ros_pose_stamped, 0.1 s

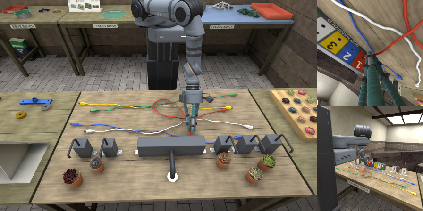R 617 113 54, 60 0 -80, -80 0 -60, 13. Base. Camera 1082 -66 719, -69 2 -72, 3 100 0
pose: {position: {x: 0.6171, y: 0.1127, z: 0.0536}, orientation: {x: -0.669, y: 0.672, z: -0.224, w: 0.225}}
gripper: {position: 0.0132}
base: {forward: 0.0000, left: 0.0000, turn_left: 0.000}

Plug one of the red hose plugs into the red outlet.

pose: {position: {x: 0.6175, y: 0.1128, z: 0.0537}, orientation: {x: -0.669, y: 0.672, z: -0.225, w: 0.225}}
gripper: {position: 0.0000}
